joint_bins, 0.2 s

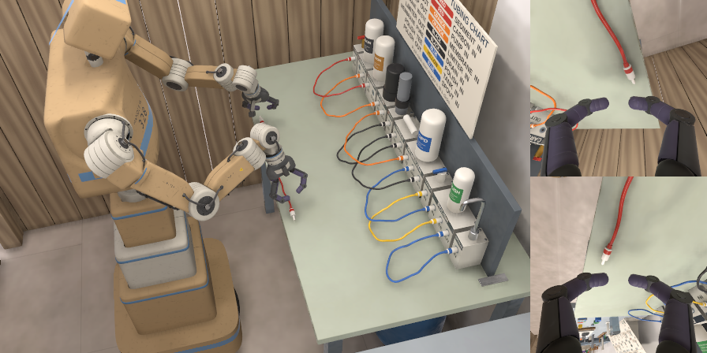R joints 35 5 -34 83 -1 -104 10, 496 -215 71, 27 -29 -92, 92 35 16, 26, tips 0 -22 130, 0 21 130. L joints 35 6 -37 83 -5 -106 16, 488 213 70, 27 34 -90, -92 36 -15, 25, tips 0 21 130, 0 -21 131. Torso joints 600. Base. Camera 271 -1324 1428, 8 66 -74, 98 -20 -7

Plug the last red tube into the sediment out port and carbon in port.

134 125 123 112 138 125 146 53 128 128 128 128 128 128 134 124 121 113 138 124 147 53 128 128 128 128 128 128 128 128 128 128
